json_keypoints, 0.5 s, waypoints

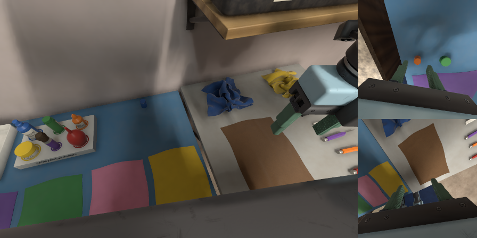R 314 -250 232, 2 0 -100, -15 -99 0, 70. L 106 644 39, -2 0 -100, 97 -25 -2, 48. Base. Head -8 56. Camera 198 -10 478, 55 -8 -83, -14 -99 0
{"right": {"points": [311.8, -250.1, 352.1, 320.2, -205.3, 232.3, 307.0, -294.6, 232.0]}, "left": {"points": [108.0, 644.5, 159.0, 138.9, 636.0, 38.4, 72.9, 653.0, 39.6]}, "base": [0.0, 0.0, 0.000], "head": [-0.139, 0.976]}

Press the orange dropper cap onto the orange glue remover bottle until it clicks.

{"right": {"points": [311.8, -250.1, 352.2, 320.3, -205.3, 232.3, 307.0, -294.6, 232.0]}, "left": {"points": [108.0, 644.5, 143.3, 135.0, 637.0, 22.8, 76.8, 652.0, 23.8]}, "base": [0.0, 0.1, 0.000], "head": [-0.140, 0.975]}
